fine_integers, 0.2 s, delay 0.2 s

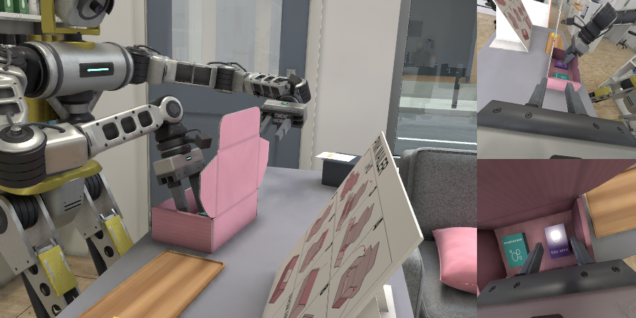R 447 -115 57, 35 -2 -93, -3 -100 1, 54. L 504 153 177, -4 -90 -42, -100 4 3, 36. Base. Camera 879 -879 392, -39 89 -25, 91 41 3
44703,-11526,5732,30756,-498,5646,5365,50384,15296,17667,14991,-15291,9244,3565,0,0,0

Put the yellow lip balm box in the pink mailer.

44474,-15619,10888,30853,-344,4935,7881,50380,15297,17672,14991,-15293,9245,3565,-15,-2,-1
